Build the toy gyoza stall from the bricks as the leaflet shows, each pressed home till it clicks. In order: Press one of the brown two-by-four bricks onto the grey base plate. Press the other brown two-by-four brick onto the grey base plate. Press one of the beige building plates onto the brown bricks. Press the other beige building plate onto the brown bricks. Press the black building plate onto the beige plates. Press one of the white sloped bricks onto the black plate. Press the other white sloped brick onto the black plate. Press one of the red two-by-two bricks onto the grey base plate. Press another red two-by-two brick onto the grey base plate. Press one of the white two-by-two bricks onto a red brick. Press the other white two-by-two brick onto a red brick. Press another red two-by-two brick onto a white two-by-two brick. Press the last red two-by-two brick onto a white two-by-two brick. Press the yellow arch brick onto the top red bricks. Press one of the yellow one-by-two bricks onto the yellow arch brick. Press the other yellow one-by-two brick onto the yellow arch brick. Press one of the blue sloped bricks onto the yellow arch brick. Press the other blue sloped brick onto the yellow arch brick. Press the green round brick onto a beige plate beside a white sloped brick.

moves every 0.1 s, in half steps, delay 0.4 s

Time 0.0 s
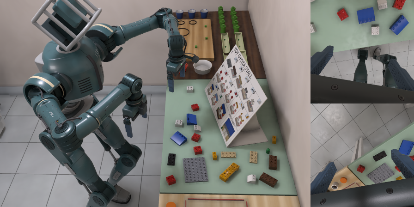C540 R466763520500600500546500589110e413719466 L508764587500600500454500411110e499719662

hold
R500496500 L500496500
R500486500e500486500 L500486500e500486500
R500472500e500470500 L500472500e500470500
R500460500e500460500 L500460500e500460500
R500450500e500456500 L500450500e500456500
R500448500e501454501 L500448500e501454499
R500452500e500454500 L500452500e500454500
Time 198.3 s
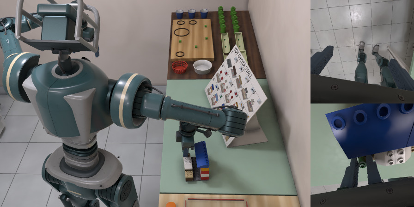C540 R512807519490600501502501400021e548710465 L408731608500600500592500461110e334686593

R500478500499500499500
R499474499499500490500
R497474500499500482500
R500484500500500486500
hold
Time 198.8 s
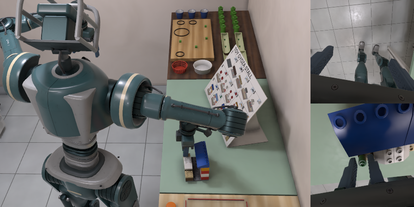C540 R512805519491600501503501400022e548709464 L408731608500600500592500461110e334686593

hold
hold
hold
hold
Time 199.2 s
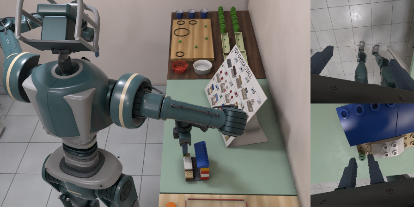C540 R511801519500600500503500400022e548709464 L408731608500600500592500461110e334686593

R499500501
hold
R499500501
hold
hold
R500500500500500500478
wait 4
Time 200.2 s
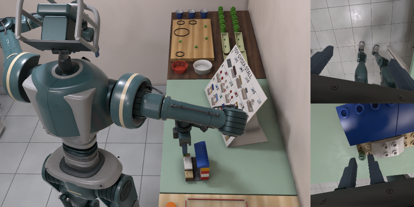C540 R511801519500600500503500400022e548709465 L408731608500600500592500461110e334686593

hold
R500502500
R500506500
R501512499
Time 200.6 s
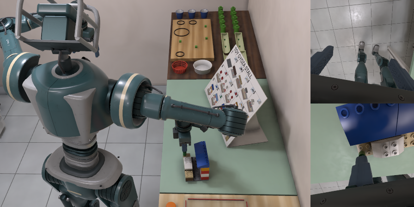C540 R511801519500600500503500400000e548709465 L408731608500600500592500461110e334686593

R501514499
R500514500
R500520500
R500526500
R500528500
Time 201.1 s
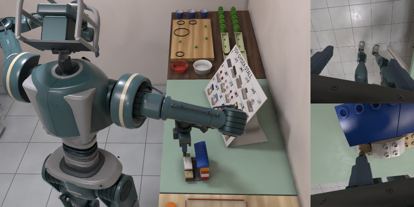C540 R511802519500600500503500400000e548710465 L408731608500600500592500461110e334686593

R500526500
R500518500
R500506500
R500498500
